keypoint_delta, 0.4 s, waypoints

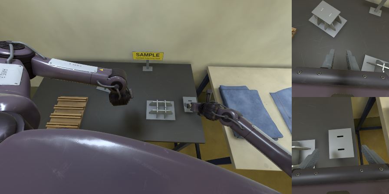R 303 700 350, 2 82 58, 100 0 -3, 110. L -131 608 370, -13 82 56, 98 0 22, 30. Base. Camera 1625, 0 87 50, 100 0 0

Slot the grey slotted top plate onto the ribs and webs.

R499516505 L500500500500500500500500500 B500500500
